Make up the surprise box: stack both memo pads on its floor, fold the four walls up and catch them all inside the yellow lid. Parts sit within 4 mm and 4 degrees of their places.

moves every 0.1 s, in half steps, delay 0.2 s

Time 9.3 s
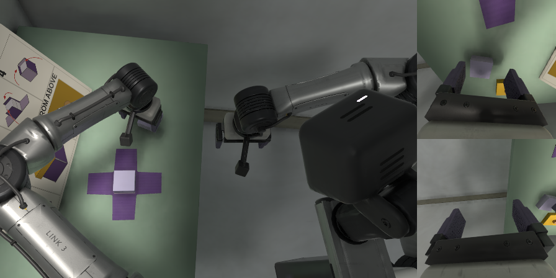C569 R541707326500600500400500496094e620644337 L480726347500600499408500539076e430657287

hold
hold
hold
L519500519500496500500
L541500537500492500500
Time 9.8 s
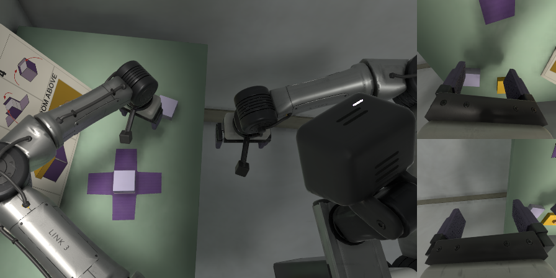C569 R541707326500600500400500496094e620645337 L480726347500600500408500540076e430656287

L556500549500490500500
L556500549500490500500
L549498544500492500500
L539500534501492502500
L522500520
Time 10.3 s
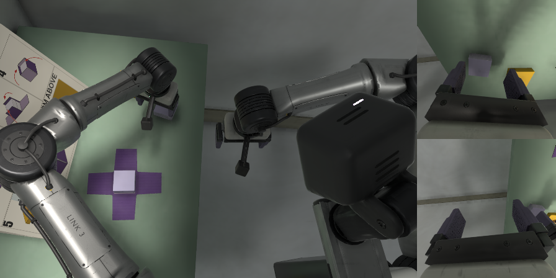C569 R541707326500600500400500496094e620645337 L492726358500600500405500532076e441658298

hold
hold
L499500498
hold
hold
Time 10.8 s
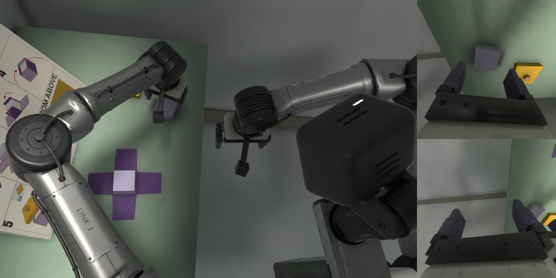C569 R541707326500600500400500496094e620645337 L494726361499600500405499530076e444658300

L500524500e505506504
L499548498499500498500e506522506
L501558497e505526504
L502552499
L500542500
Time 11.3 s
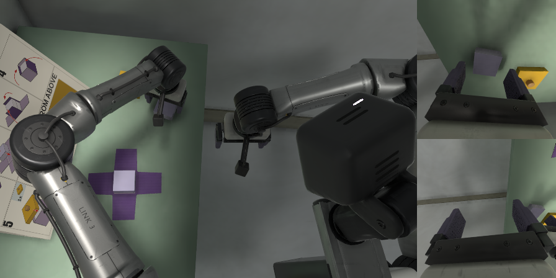C569 R541707326500600500400500496094e620645337 L495733360500600499405500530076e445661301

L500532500502502499471
L500518500
L500508500500500500500
hold
hold
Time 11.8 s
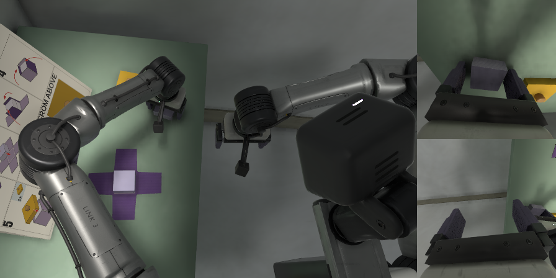C569 R541707326500600500400500496094e620645337 L495741360500600500405500531076e446665302

hold
hold
hold
hold
L491472480500498500500
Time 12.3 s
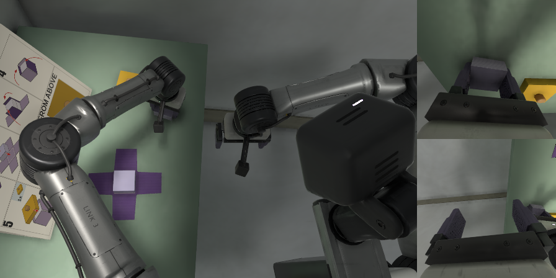C569 R541707326500600500400500496094e620645337 L495741360500600500405500531053e446665302

L482446458500494500500
L467446431500488500500
L458468409500482500500e431472435
L454482398499480498500e427480424
L454486393497480499500e431486419
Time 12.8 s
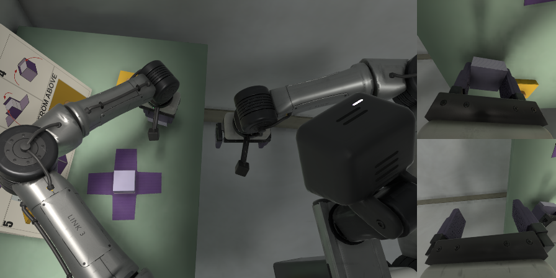C569 R541707326500600500400500496094e620645337 L489732348500600501403500523053e435659292

L454488393498480501500e436488416
L453486396498480501500
L454486398500480500500
L455488399497482499500
L461490412498484501500
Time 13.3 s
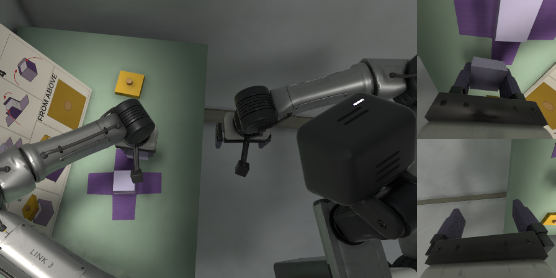C569 R541707326500600500400500496094e620645337 L477728321500600501400500506053e418657270

L468492429498486501500
L483496459500492500500
hold
hold
hold
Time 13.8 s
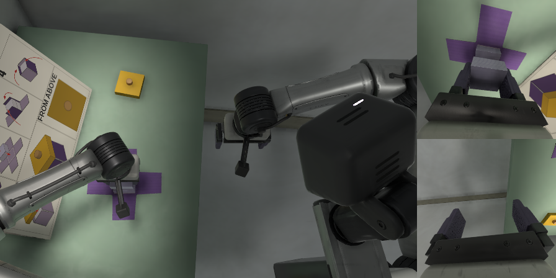C569 R541707325500600500400500496094e620645337 L470726306500600500400500496053e411658254

L498514501
L498528501
L498532501
L501526502
L500518500
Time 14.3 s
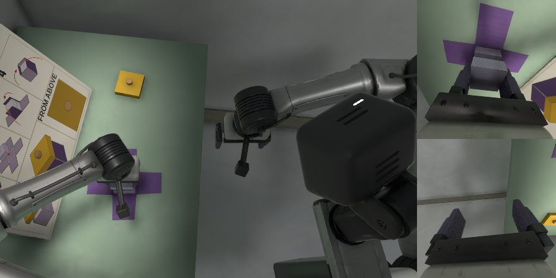C569 R541707326500600500400500496094e620645337 L470731306500600500400500496053e411660255

L500510500500498500517
L500506500e503496505
hold
hold
hold
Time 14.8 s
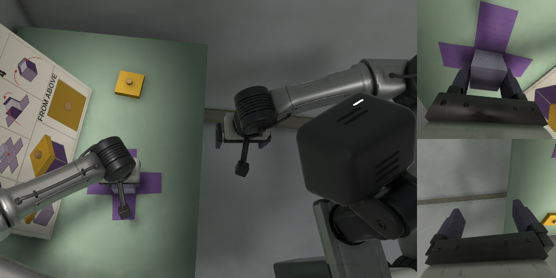C569 R541707326500600500400500496094e620645337 L470734306500600500400500495067e412660256

hold
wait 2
L499470510
L497446524500500500506
L496462552
L497498574
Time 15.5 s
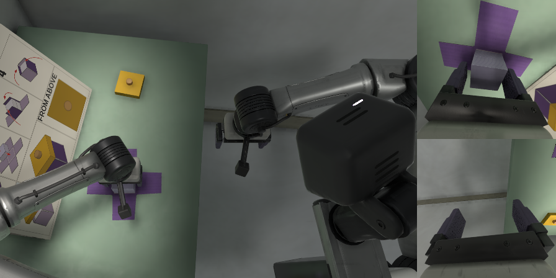C569 R541707325500600500400500496094e620645337 L470730307500600500400500495070e412658256

L499520578e527500563
L500524564e523498551
L498516535e513500527
L498506513
hold
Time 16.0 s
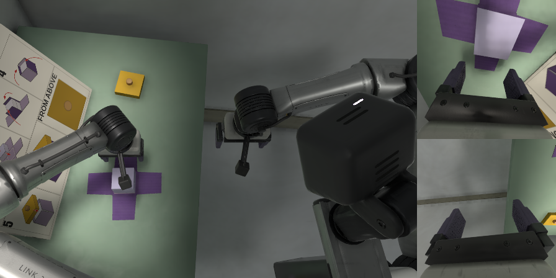C569 R541707326500600500400500496094e620645337 L470730324500600500400500495076e417658268

hold
hold
hold
hold
L499528498
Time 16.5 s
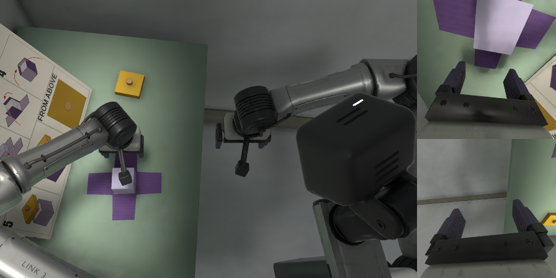C569 R541707326500600500400500496094e620645337 L469731325500600500400500495076e417658268

L499554498498502501497
L501560497
L502546499
L499526498
L499510498503500501497
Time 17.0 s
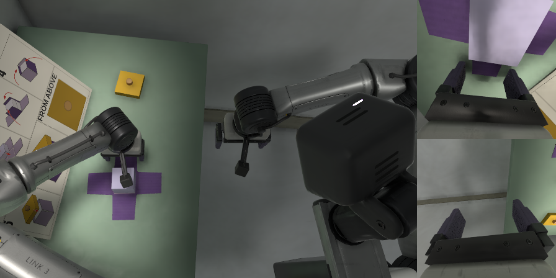C569 R541707326500600500400500496094e620645337 L469740324500600499400500496076e418663270

L500504500
L500504500500500500497
hold
L497504499500500500497
hold
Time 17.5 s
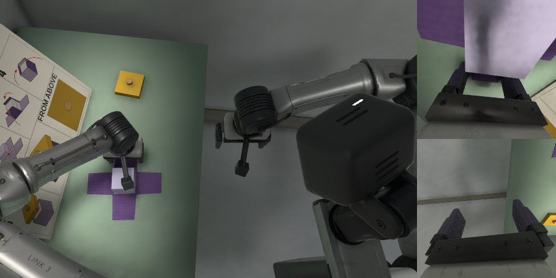C569 R541707326500600500400500496094e620645337 L469742324500600500400500496068e418663270

L499502498500500500497
hold
L499502498500500500497
hold
L500502500500500500497
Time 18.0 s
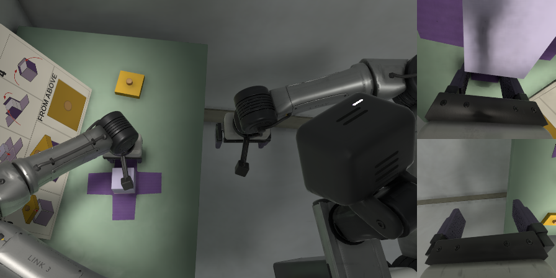C569 R541707326500600500400500496094e620645337 L469742324500600500400500496059e418663270

hold
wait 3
L506502503
L515500508
L531500515
L545500524e525496541
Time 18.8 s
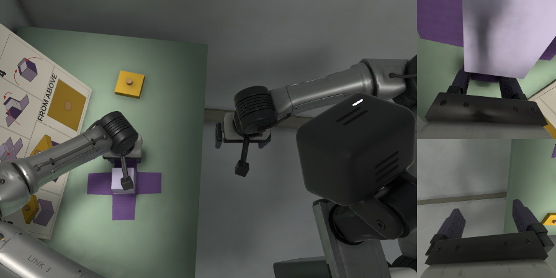C569 R541707325500600500400500496094e620645337 L470742324500600500400500496058e418663271

L553500530e533498553
L559500534e541498559
L562500535
L564502534
L564502534
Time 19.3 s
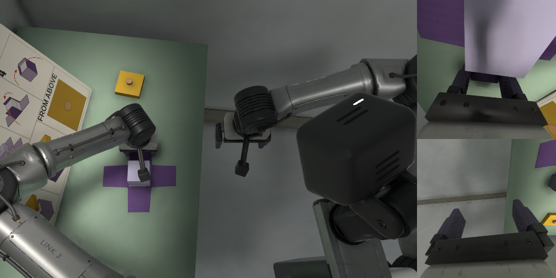C569 R541707326500600500400500496094e620645337 L482742331500600500400500497058e427663284

L563502532
L557502530500500500500
L548502526
L535502518
L520502512500500500516
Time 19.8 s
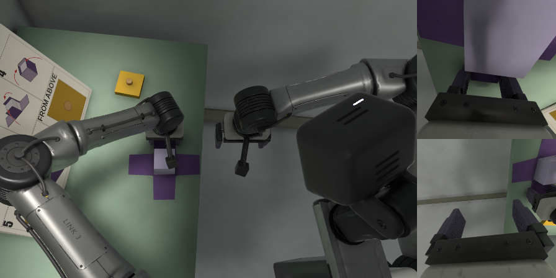C569 R541707326500600500400500496094e620645337 L498742339500600500400500496058e438665295

L509502504
hold
hold
hold
hold
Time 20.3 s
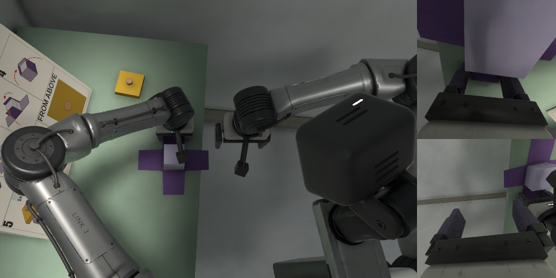C569 R541707326500600500400500496094e620645337 L501742341500600500400500496073e440665297

hold
hold
R497514499500500500460e498500501 L500466500e499474498
R493530499501500502460e493518504 L497432499500500500462e493456492
R490540499500500500460 L485410494e480448479
